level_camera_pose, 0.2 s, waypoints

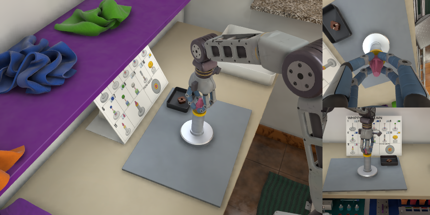R 139 802 814, 0 100 -1, 70 -1 -71, 6, tips 19 -11 145, 18 11 145, -18 12 145, -18 -11 145. Base. Camera 1821, 0 71 71, 100 1 0
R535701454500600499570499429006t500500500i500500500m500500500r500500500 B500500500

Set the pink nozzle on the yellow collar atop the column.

R535701454501600499572499430000t500499500i500499500m500499500r500501500
